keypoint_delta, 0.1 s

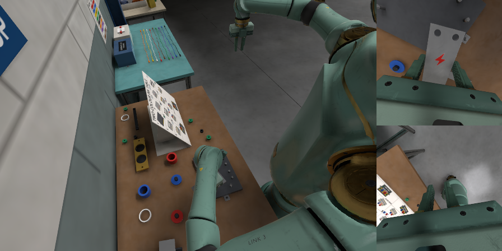R 231 485 948, 0 100 0, 100 0 6, 23. L 16 712 287, 0 100 0, 53 0 -85, 60. Base. Camera 806, -7 76 65, 100 10 0

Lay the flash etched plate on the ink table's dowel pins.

R500500500 L534505534487500505515500497 B500500500
